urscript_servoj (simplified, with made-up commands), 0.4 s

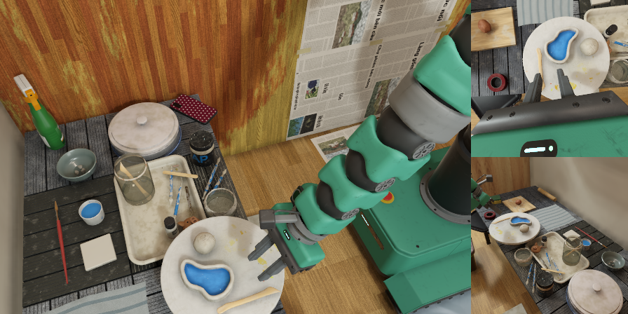R joints -7 19 -13 25 29 -3 174, 688 145 552, 56 -1 -83, 12 -99 10, 30. Torso joints 109. Camera 819 414 1234, -19 -60 -78, -95 31 -1
servoj([-0.1139, 0.3363, -0.2259, 0.4310, 0.5094, -0.0564, 3.0301])
rq_move(185)
set_torso([0.109])

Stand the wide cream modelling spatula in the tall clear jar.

servoj([-0.3178, 0.3604, -0.0259, 0.4478, 0.5584, -0.1335, 2.9084])
set_torso([0.111])
